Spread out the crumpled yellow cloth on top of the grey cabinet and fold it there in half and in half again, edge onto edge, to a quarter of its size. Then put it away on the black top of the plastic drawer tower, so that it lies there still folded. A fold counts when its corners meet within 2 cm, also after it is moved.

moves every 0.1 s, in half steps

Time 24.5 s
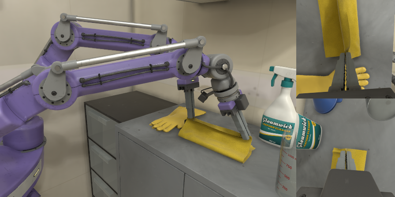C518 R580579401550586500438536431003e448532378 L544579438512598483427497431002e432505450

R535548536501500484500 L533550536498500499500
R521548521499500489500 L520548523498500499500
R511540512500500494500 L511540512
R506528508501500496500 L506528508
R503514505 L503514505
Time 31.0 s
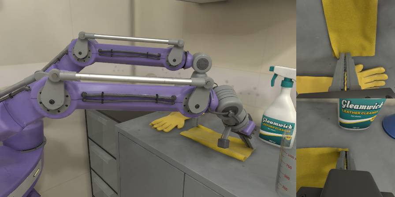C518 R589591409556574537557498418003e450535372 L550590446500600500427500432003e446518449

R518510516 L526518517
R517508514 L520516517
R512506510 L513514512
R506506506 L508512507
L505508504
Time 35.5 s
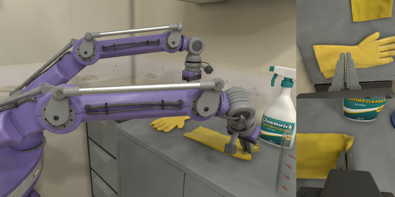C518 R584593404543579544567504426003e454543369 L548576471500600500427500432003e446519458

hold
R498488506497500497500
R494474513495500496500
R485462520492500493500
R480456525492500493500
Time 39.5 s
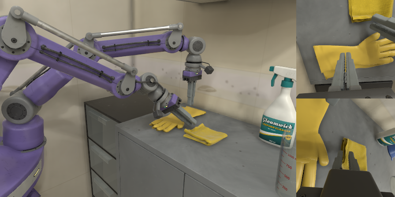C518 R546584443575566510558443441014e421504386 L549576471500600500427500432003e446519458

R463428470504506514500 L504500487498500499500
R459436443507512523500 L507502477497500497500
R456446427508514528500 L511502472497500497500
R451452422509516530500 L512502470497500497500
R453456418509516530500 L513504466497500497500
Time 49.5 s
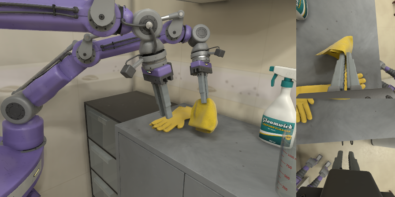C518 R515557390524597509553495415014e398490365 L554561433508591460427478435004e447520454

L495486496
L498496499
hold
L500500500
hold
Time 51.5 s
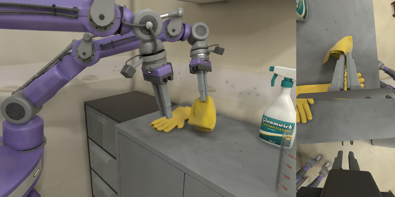C518 R515557390524597509553495415014e398490365 L553560433509591460427478435004e447519454

hold
hold
hold
L491482503
L476462509
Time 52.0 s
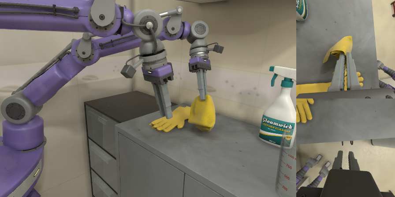C518 R516557390524597509553495415014e398490365 L552557434508591460427478435004e446519454

L452452527
L434454544
L420470561
L412490573
L408502578
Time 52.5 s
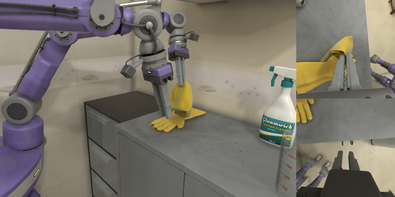C518 R515557390524597509553495415014e398490365 L532550448509591459427478435004e427501457

L408504578499502502500
L411502577
L412502579
L412506579
L413508582
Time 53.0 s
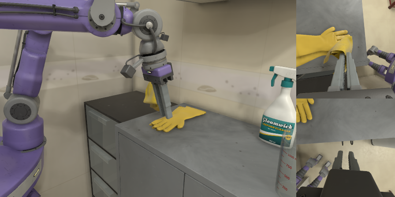C518 R515557390524597509553495415014e398490365 L508551470509591459427478436004e407491457

L415510582
L417510585499500504500
L418512585
L420516586
L422518589
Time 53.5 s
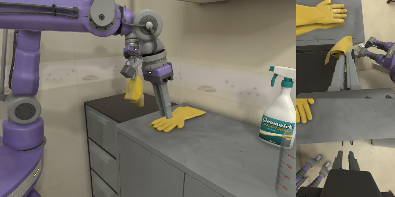C518 R515557390524597509553495415014e398490365 L487554491508590458427476436004e398489456

L424518589499500504500
L424518589
L426520590
L426520590
L424520589499502504500
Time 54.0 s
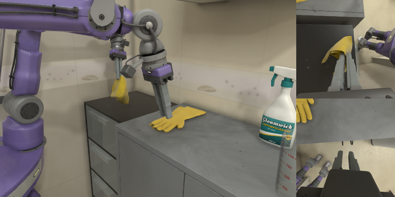C518 R515557390524597509553495415014e398490365 L464560517507590457428475436004e399489460

L427518586
L432518581
L442516570499500502500
L451512556
L465508539
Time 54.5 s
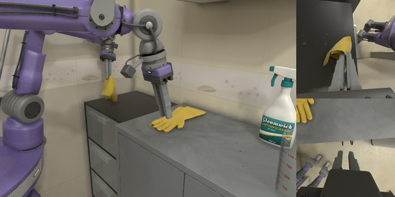C518 R515557390524597509553495415014e398490365 L448564536506590456428473436004e401491470

L477506526501500503500
L489504513
hold
hold
hold
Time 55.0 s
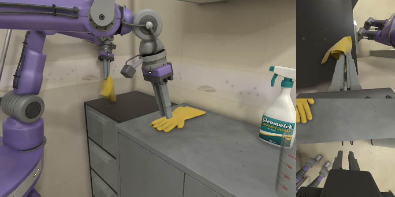C518 R515557390524597509553495415014e398490365 L446564539505590456428473436004e401492472

hold
hold
hold
hold
hold
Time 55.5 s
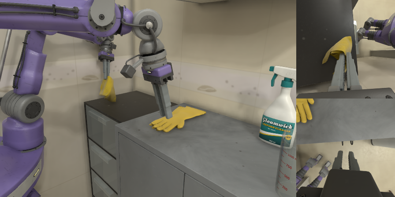C518 R515557390524597509553495415014e398490365 L446564538505590456428473436004e401492472

hold
hold
hold
hold
hold
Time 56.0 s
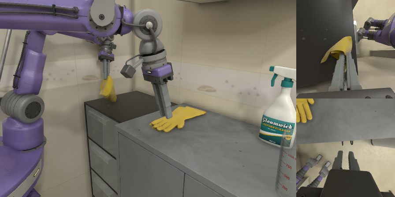C518 R515557390524597509553495415014e398490365 L446564538505590456428473436004e401492472

hold
L513512498494498505500
L527526494491498510500
L541536490488498511500
L550542487490498512500
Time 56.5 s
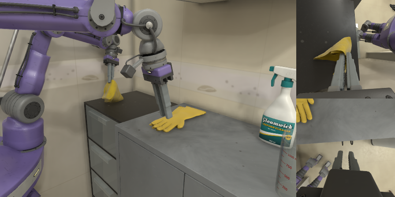C518 R515557391524597509553495415014e398490365 L453570537500587450431464437004e405494477

L554542483491498510500
L555540484494498506500
L557540485
L559538485499500502500
L557536486501500503500
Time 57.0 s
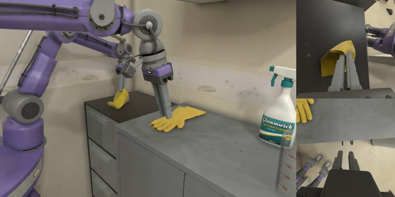C518 R515557390524597509553495415014e398490365 L468581533495585447433458438004e413500483

L550532488504500501500
L538524493504502501500
L525516495504502501500
L513510498
hold
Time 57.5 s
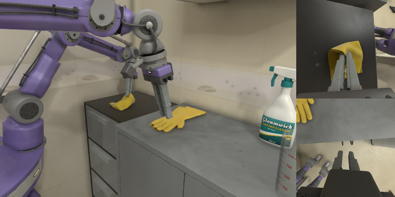C518 R515557390524597509553495415014e398490365 L476586531494586450433459438004e418503484

hold
L500498500
hold
hold
L497514510507496498500
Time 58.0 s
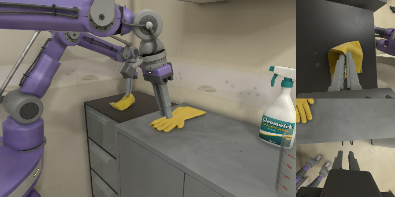C518 R515557390524597509553495415014e398490365 L476586531495587450433460437004e418503484

L496528520514494496500
L495534523519494491500
L495536523524494491500
L496532518521494492500
L498524512517496493500
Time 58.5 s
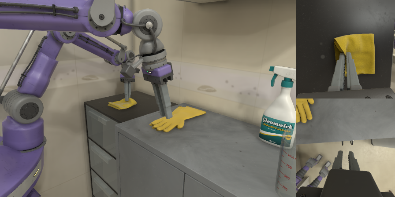C518 R515557390524597509553495415014e398490365 L475595537503594466435477428004e415500481

L498512508
L499504502
hold
hold
L496500505500494500500
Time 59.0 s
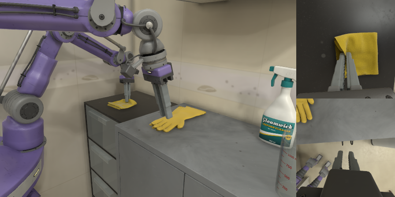C518 R515557390524597509553495415014e398490365 L475596537505595469435479427004e414499480

L491500508500488500500
L492500506
hold
hold
hold
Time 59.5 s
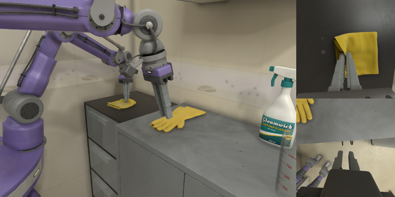C518 R515557390524597509553495415014e398490365 L473596538506595469439479424004e413499480

L500500500500498500510
hold
hold
hold
hold
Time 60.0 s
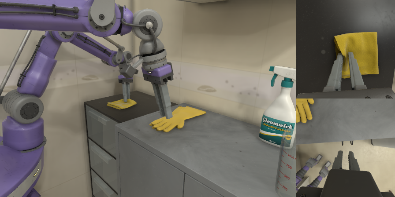C518 R515557390524597509553495415014e398490365 L473596538506595469439479423014e413499480

hold
L512502514
L523498528
L518470529502500501500
L502442521506502500500
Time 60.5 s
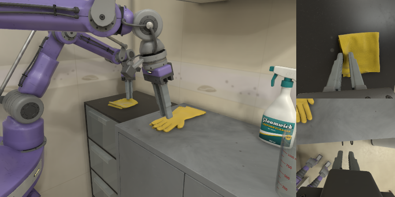C518 R516557391524597509553495415014e398490365 L477592543506595470439480423014e415501483

L471440520518502504500
L446452525530502505500
L439468527532502506500
L444478524530502505500
L456484520523502505500
